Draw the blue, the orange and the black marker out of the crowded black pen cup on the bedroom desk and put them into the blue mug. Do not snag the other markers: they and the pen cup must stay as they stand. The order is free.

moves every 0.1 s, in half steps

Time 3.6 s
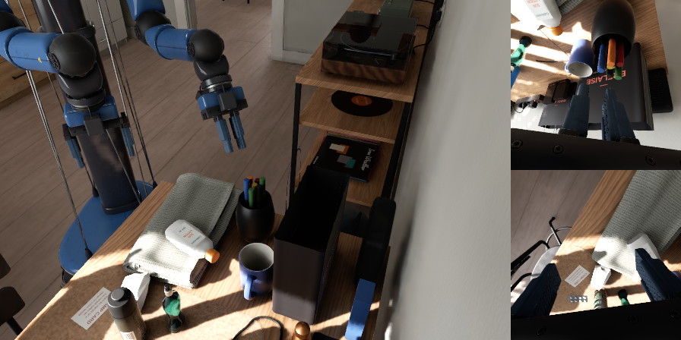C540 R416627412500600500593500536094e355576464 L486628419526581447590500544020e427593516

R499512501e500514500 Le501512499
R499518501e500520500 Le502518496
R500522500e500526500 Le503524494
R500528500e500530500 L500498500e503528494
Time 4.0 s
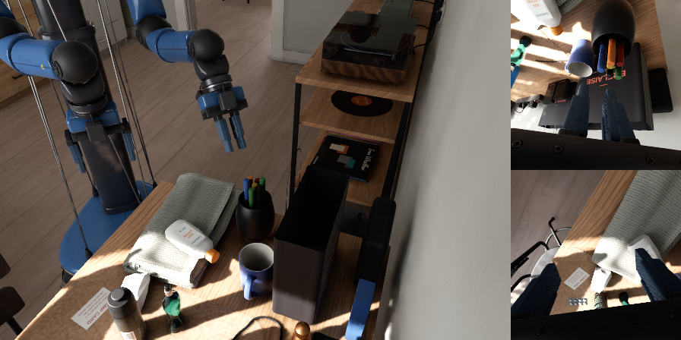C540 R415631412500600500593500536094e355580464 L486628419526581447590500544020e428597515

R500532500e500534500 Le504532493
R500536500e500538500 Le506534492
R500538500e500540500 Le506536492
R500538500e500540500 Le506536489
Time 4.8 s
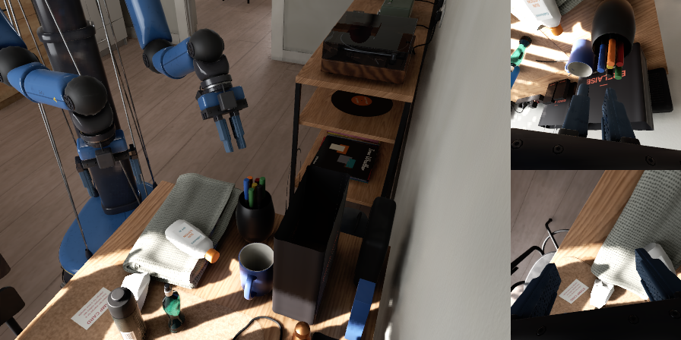C540 R416649412500600500593500536094e355598464 L486628419526581447590500544020e430612511

R499534501e500534500 Le506528489
R499530501e500530500 L500500500e507524490
R500524500e500526500 L500500500e506520492
R500518500e500520500 Le504516493
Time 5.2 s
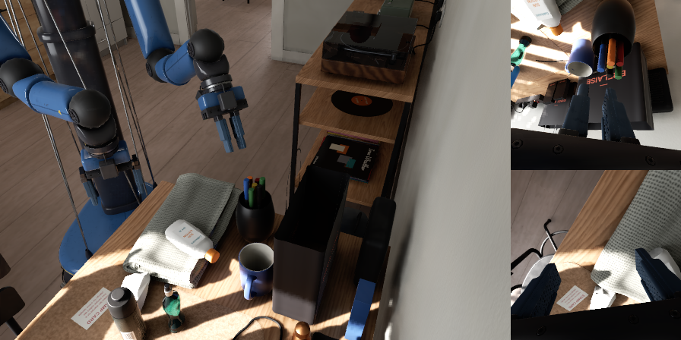C540 R415655412500600500593500536094e355604464 L486628419526581447590500544020e432618509

R500512500e500514500
hold
R500502500
hold
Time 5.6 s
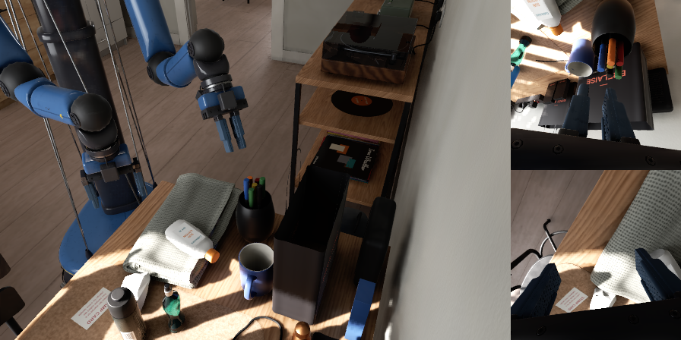C540 R416657412500600500593500536094e355606464 L486628419526581447590500544020e432619508

hold
hold
L509516486
L518532472
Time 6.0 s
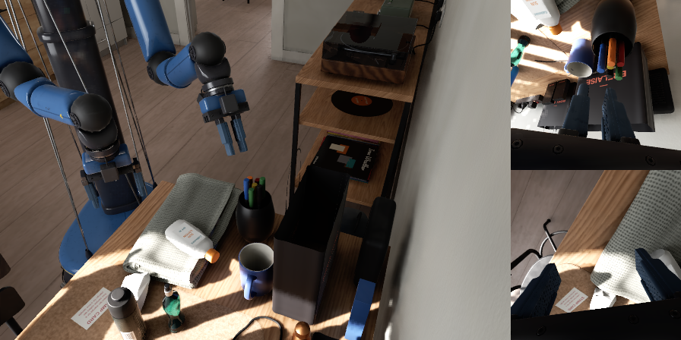C540 R415657412500600500593500536094e355606464 L487631417526581447590500544020e433619508

L525544463
L528550460
L522550471
L513546482
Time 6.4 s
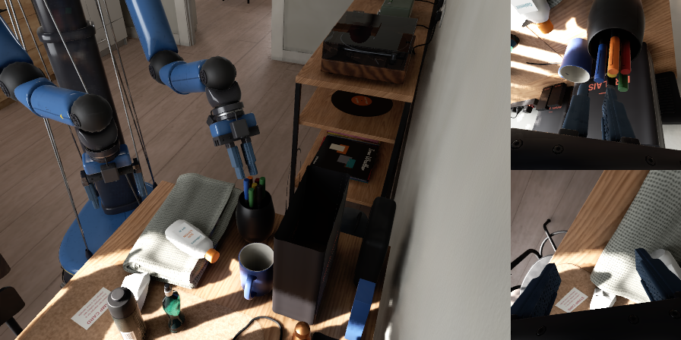C540 R416657412500600500593500536094e355606464 L493641409525581447590500544020e435617504

L504534493
L500520500
L499510501
L500504500
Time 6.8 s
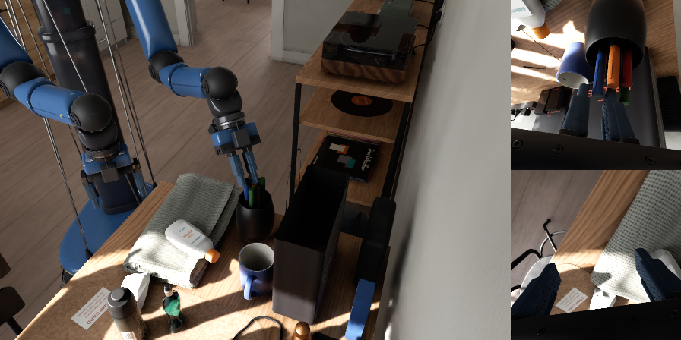C540 R416657412500600500593500536094e355606464 L493645409526581447590500544020e435617504

L500502500
hold
L499500501500500500480
hold
hold
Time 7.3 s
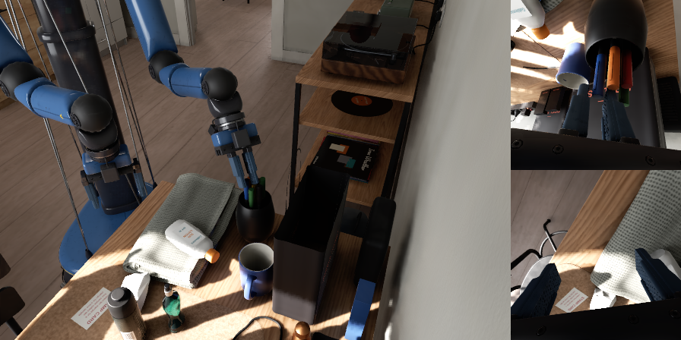C540 R416657412500600500593500536094e355606464 L493646409526581447590500544020e435617505

hold
hold
hold
hold
hold
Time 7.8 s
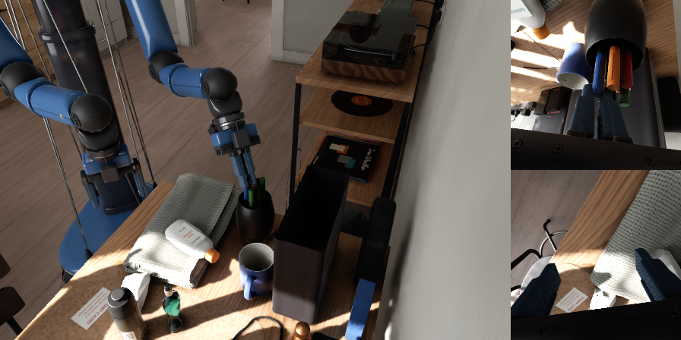C540 R416657412500600500593500536094e355606464 L493646409526581447590500544011e435617505

L500472500
L500442500
L500416500
L500398500
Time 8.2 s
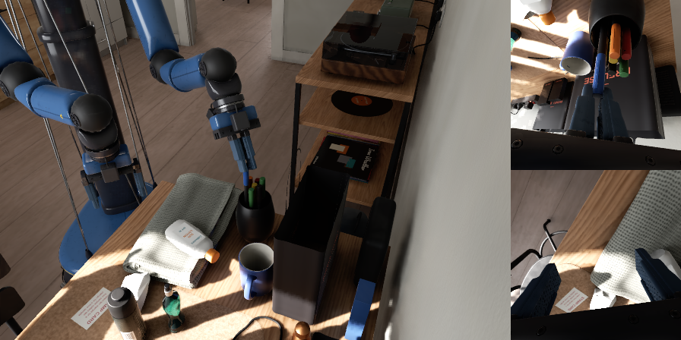C540 R416657412500600500593500536094e355606464 L493632409526581447590500544011e436615502

L500388500
L500388500
L500388500500498500500
L500388497
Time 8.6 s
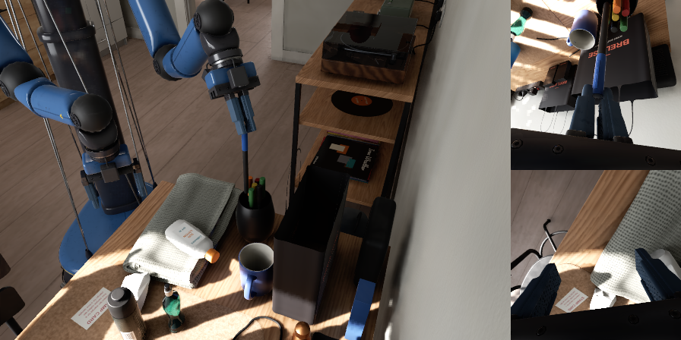C540 R416657412500600500593500536094e355606464 L493607409526581447589500545011e441609494

L502396484
L501414466
L497464435499500496500
L492516409496498490500
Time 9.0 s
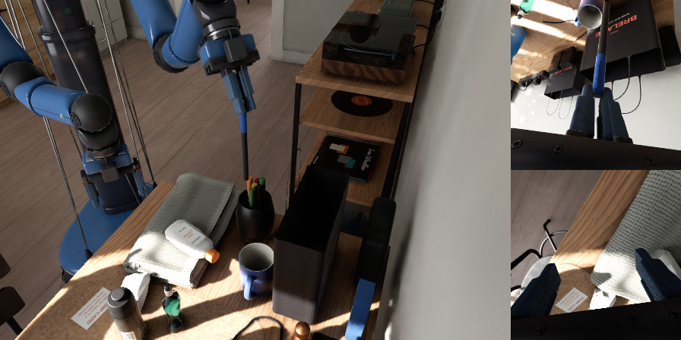C540 R416657412500600500593500536094e355606464 L493594398528580447589499545011e445598484

L491544399495498489500
L489552401495500489500
L489568418495500489500
L488580437493500490500
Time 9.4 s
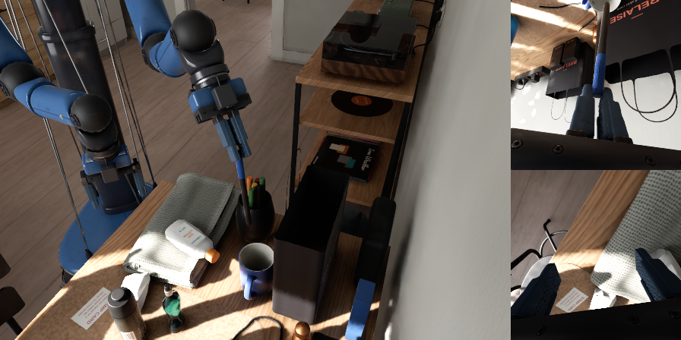C540 R415657412500600500593500536094e355606464 L490607378535576445589493546011e440595477

L490578466496500493500
L495564489
L497538500499500499500
hold
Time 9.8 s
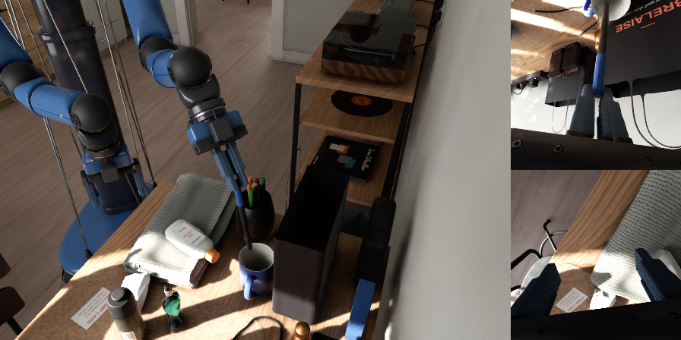C540 R416657412500600500593500536094e355606464 L489618376536574444588491546011e437597479

hold
hold
L500536500
L500574500
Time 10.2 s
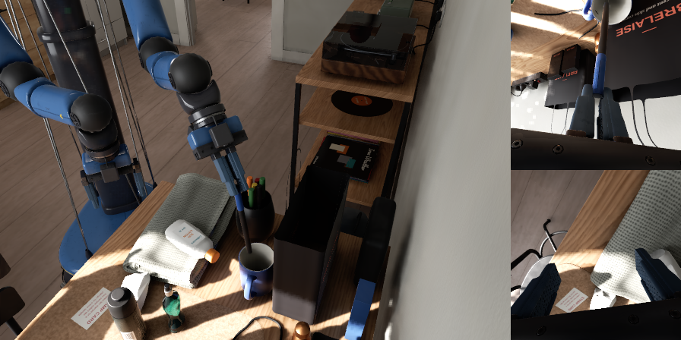C540 R415657412500600500593500536094e355606464 L489621376536574444588491546010e437598479

L500596500
L500596500
L499580501
L500556503
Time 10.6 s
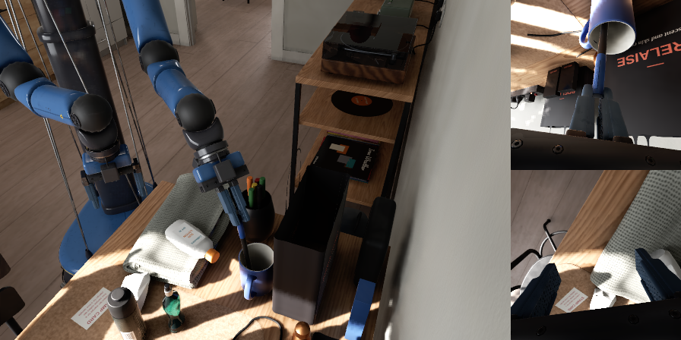C540 R416657412500600500593500536094e355606464 L489641375536574444588491546010e436601482

L500532503
L499514501500500500510
L499504501
hold
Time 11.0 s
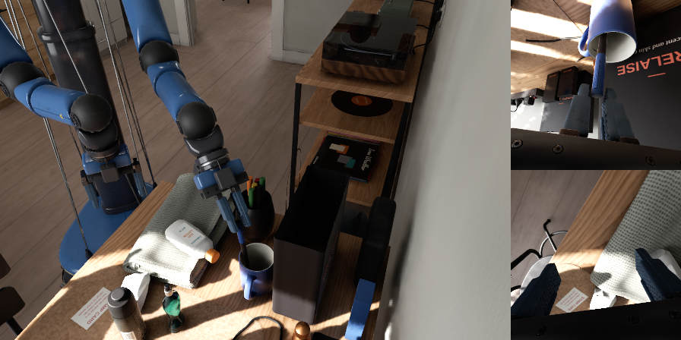C540 R416657412500600500593500536094e355606464 L489646376536574444588491546021e436601482

L500500500
hold
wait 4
L499498501
hold
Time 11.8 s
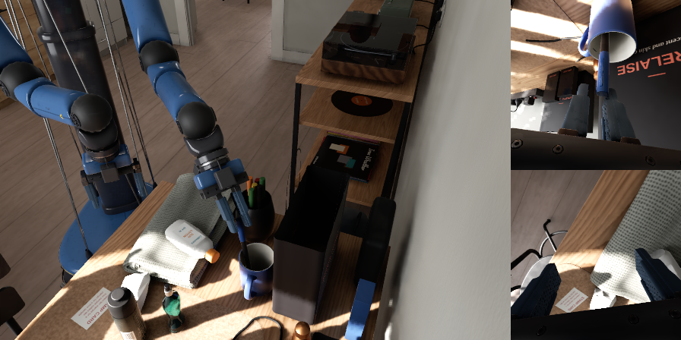C540 R416657412500600500593500536094e355606464 L489646376536574444588491546020e436601482

hold
hold
L499478501
L497456506499498499500
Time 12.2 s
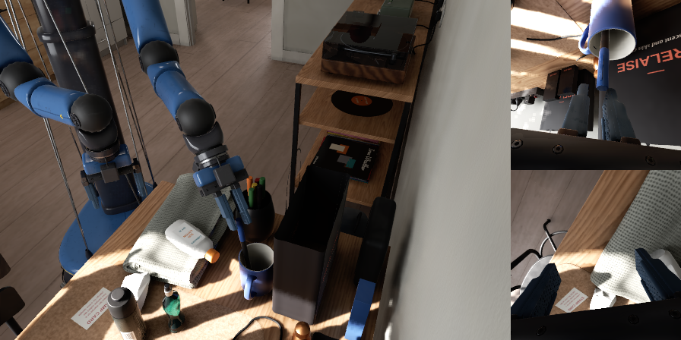C540 R416657412500600500593500536094e355606464 L489642376537574444588491546020e436602482

L498438524494492500500
L501436548492486500500
R500498503 L507454572490482498500
L514476591490480498500
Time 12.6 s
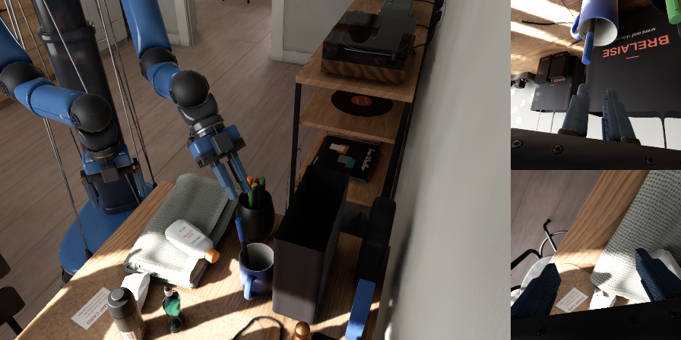C540 R416657412500600500593500536094e355606464 L490631388543570444583494556020e433609490

L518490598492480500500
L519498597492480500500
L519508594490480498500
L518520587490482498500
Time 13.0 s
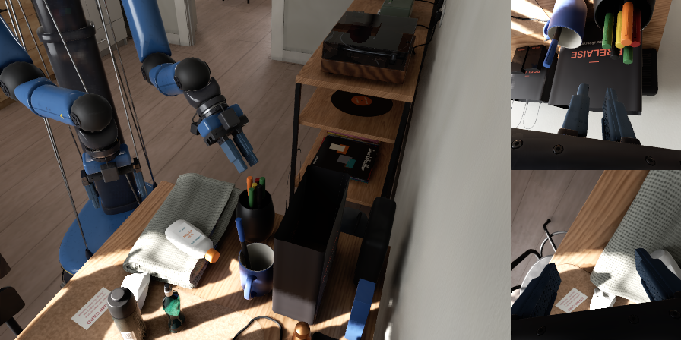C540 R416657412500600500593500536094e355606464 L494632409552566446574498568020e429619505

L511534558492486500500
L506538527494490500500
L501526507
L500510500
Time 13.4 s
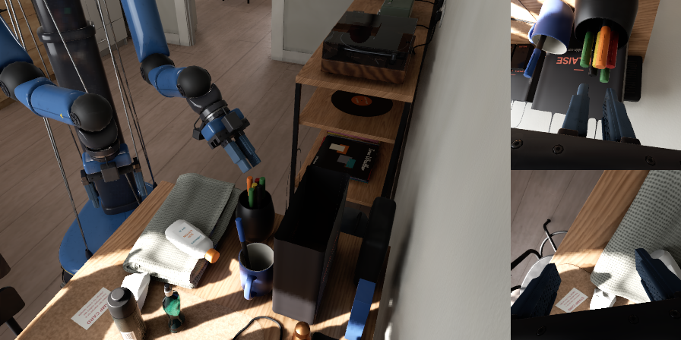C540 R416657412500600500593500536094e355606464 L495638414555564446570500572020e426623513

hold
hold
L500518500
L500536500
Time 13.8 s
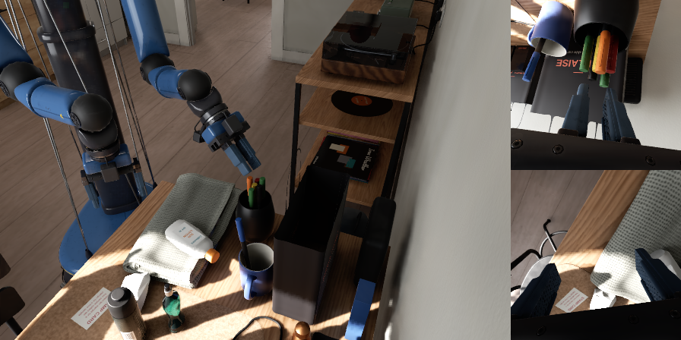C540 R416657412500600500593500536094e355606464 L495641414555564446570500572020e426623513

L499536501
L499526501
L500514500
L500506500
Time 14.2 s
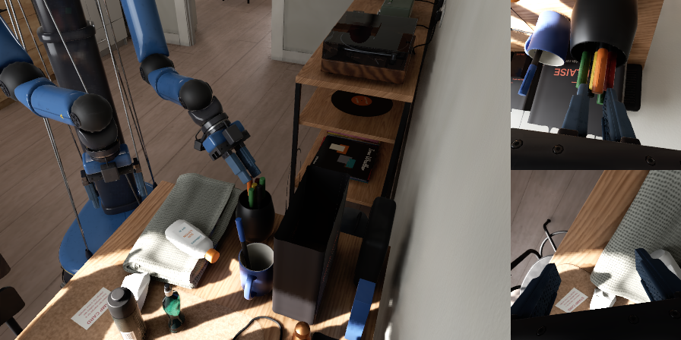C540 R416657412500600500593500536094e355606464 L495646414555564446570500572020e425623515

hold
hold
L500498500500500500480
hold
hold
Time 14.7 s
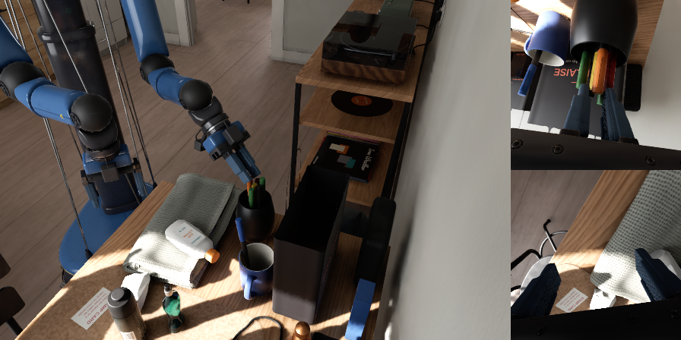C540 R416657412500600500593500536094e355606464 L495646414555564446570500572018e425623515

hold
hold
hold
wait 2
L500478500
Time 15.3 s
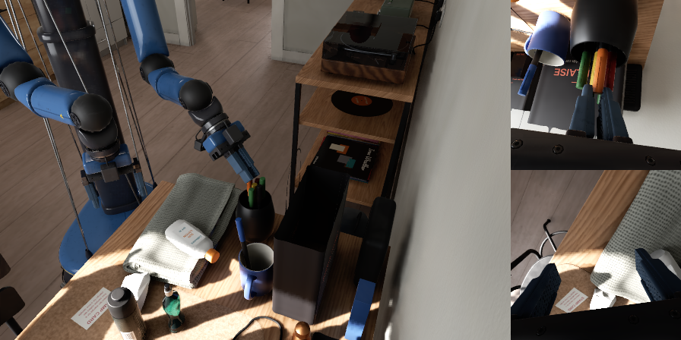C540 R416657412500600500593500536094e355606464 L495646414555564447570500572010e425623515

L500452500
L499424501
L499406501500502500500
L500398500500506500500
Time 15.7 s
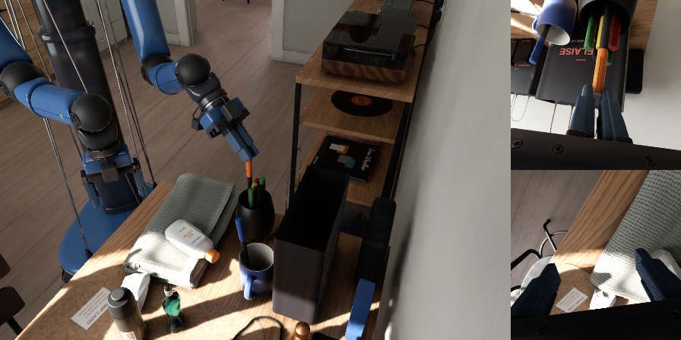C540 R416657412500600500593500536094e355606464 L495628414554564446571500571010e427622512

L501396499500508500500
L500396500500510500500
L500396500500510500500
L500396497500512500500
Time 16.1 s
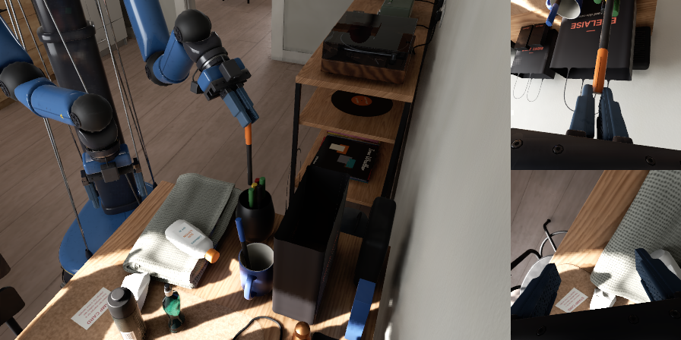C540 R416657412500600500593500536094e355606464 L495608414551564442575500566010e432617504

L499404490500512500500
L499432460501510499500
L498466428504510499500
L496500408506512497500
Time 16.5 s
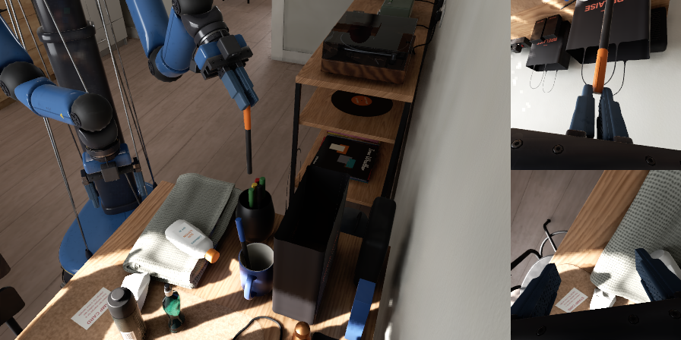C540 R416657412500600500593500536094e355606464 L494593403545565439581498558010e438609493

L496522402504512496500
L496534402504510496500
L496534402506510495500
L495536404507510496500
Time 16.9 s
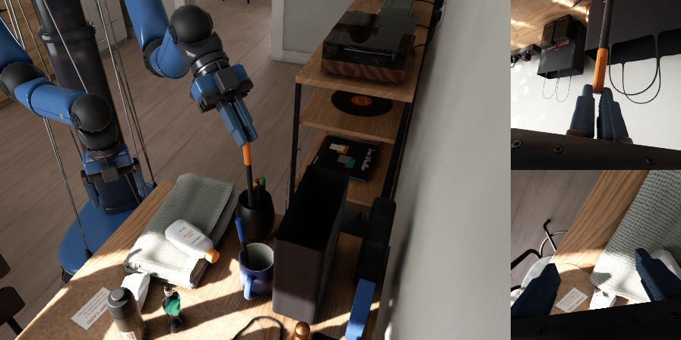C540 R416657412500600500593500536094e355606464 L494600382542567439585493551010e439600482

L493542408506510497500
L494558421506510497500
L495570439506508497500
L497568465503504497500
